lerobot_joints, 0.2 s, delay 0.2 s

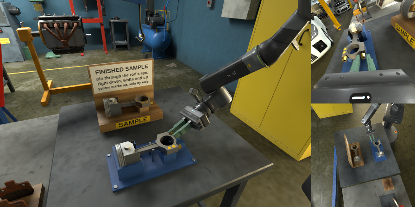R joints 35 52 80 80 61 69, 620 -178 55, 71 55 -44, 50 -84 -23, 20. Torso joints 418. Base. Camera 628 290 465, 11 -85 -52, -99 -13 1
{"j1.pos": 35.5, "j2.pos": 52.3, "j3.pos": 80.0, "j4.pos": 80.4, "j5.pos": 60.6, "j6.pos": 69.2, "grip.pos": 18, "t1.pos": 417.8, "forward.pos": 0.0, "left.pos": 0.0, "turn_left.pos": 0.0}

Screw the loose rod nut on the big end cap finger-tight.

{"j1.pos": 35.2, "j2.pos": 49.5, "j3.pos": 91.2, "j4.pos": 103.6, "j5.pos": 48.4, "j6.pos": 12.2, "grip.pos": 18, "t1.pos": 417.8, "forward.pos": 0.0, "left.pos": 0.0, "turn_left.pos": 0.0}
